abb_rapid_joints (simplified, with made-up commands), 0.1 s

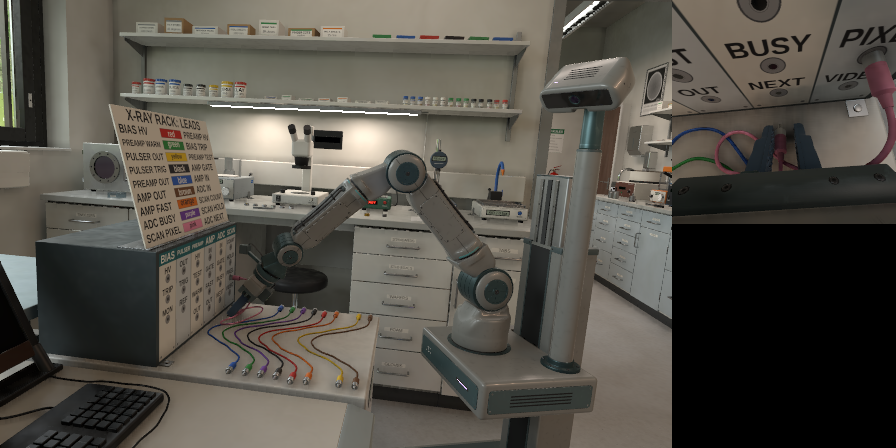R joints 1 35 -10 100 -19 9 32, 708 -121 18, 58 -22 -79, -36 -93 0, 22. Torso joints 301. Base. Camera 711 1079 439, -21 -97 -15, -98 21 6
MoveAbsJ [0.8,35.0,-9.6,99.5,-19.3,9.2,32.3], v10, fine, tool0;
g_MoveTo 21.9;
Set_torso [301.2];
Set_base [0.0,0.0,0.0];

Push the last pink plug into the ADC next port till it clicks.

MoveAbsJ [3.9,35.3,-5.6,96.9,-18.4,14.8,30.5], v200, fine, tool0;
Set_base [-0.1,0.0,0.0];
